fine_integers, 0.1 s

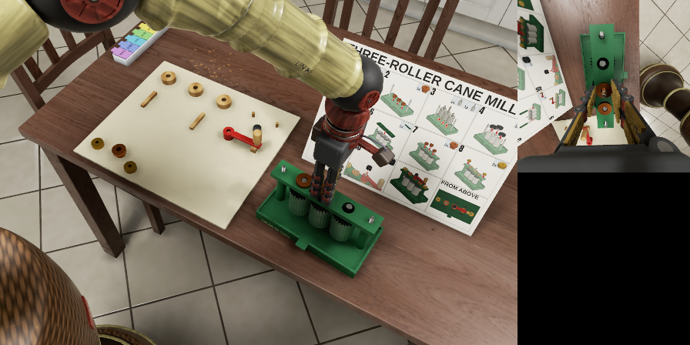R 701 1 156, 0 0 -100, -88 -48 0, 31. Camera 356 -373 898, 26 51 -82, 90 -44 1
70073,95,15617,-26976,16075,41,3099

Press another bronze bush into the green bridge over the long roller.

70095,103,15620,-26966,16068,44,4599
